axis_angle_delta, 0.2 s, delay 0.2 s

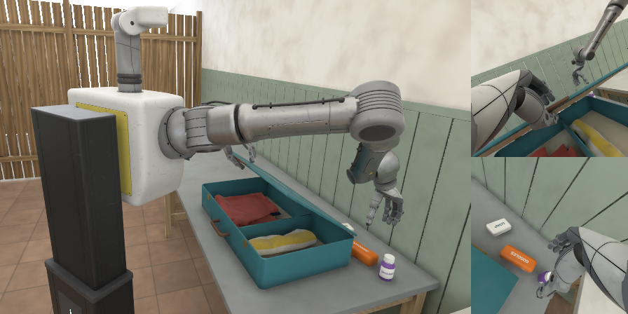R 556 -613 191, -13 11 -99, 87 -46 -17, 89, tips 10 -2 134, 25 103 136, 7 103 135, -12 104 131. L 449 -148 318, 17 -59 -79, -57 60 -57, 27, tips 15 -29 134, 25 -72 135, 7 -72 135, -11 -72 132. Base. Camera -488 -707 685, 80 52 -30, 56 -83 5

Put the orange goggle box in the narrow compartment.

right position: 3.6 1.6 -2.4; rotation: 0.47 0.88 -0.01 1.8; gripper: 8.8; thumb: 0.0 0.0 0.0; index: 0.0 0.0 0.0; middle: 0.0 0.0 0.0; ring: 0.0 0.0 0.0
left position: -1.6 1.1 -3.4; rotation: -0.77 -0.36 -0.53 11.2; gripper: 2.5; thumb: 0.0 -0.2 0.0; index: 0.0 0.0 0.1; middle: 0.0 0.0 0.0; ring: 0.0 0.0 0.0
base: 0.0 0.0 0.0
